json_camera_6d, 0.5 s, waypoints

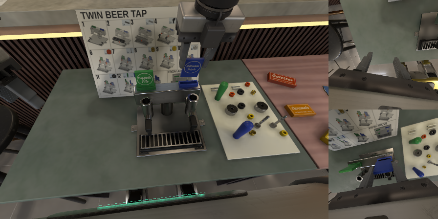R 75 -120 335, -7 44 89, 99 -6 11, 49. L -302 -23 280, 0 57 82, 97 20 -14, 59. Base. Head -6 55. Camera 427, 0 -57 -82
{"right": {"position": [0.075, -0.120, 0.335], "rotation": [-0.098, -0.895, 0.435, 0.993, -0.057, 0.105], "gripper": 0.049}, "left": {"position": [-0.302, -0.023, 0.280], "rotation": [0.245, -0.794, 0.556, 0.970, 0.200, -0.142], "gripper": 0.059}, "base": [0.000, 0.000, 0.000], "head": [-0.105, 0.961]}

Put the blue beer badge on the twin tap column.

{"right": {"position": [0.077, -0.109, 0.352], "rotation": [-0.099, -0.891, 0.444, 0.993, -0.061, 0.099], "gripper": 0.043}, "left": {"position": [-0.302, -0.022, 0.280], "rotation": [0.245, -0.794, 0.556, 0.970, 0.200, -0.142], "gripper": 0.059}, "base": [0.000, 0.000, 0.000], "head": [-0.108, 0.960]}
